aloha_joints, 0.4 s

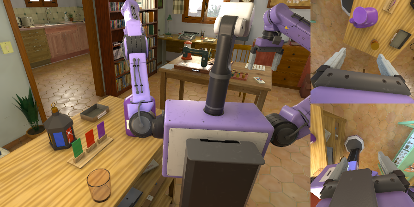R joints 170 51 57 100 27 -155 113, 336 -259 448, 0 0 -100, 0 -100 0, 94. L joints 154 7 -11 47 59 -140 31, 522 337 458, -1 -13 -99, 20 97 -13, 94. Torso joints 808. Base. Camera -529 163 706, 88 6 -47, 7 -100 1
[2.691, 0.131, -0.189, 0.818, 1.031, -2.439, 0.542, 1.00, 2.965, 0.898, 0.996, 1.749, 0.477, -2.710, 1.965, 1.00, 0.808, 0.000, 0.000, 0.000]

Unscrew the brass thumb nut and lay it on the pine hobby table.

[2.702, 0.290, -0.640, 0.932, 0.935, -2.160, -0.234, 1.00, 2.968, 0.898, 0.993, 1.747, 0.480, -2.713, 1.966, 1.00, 0.808, 0.000, 0.000, 0.000]
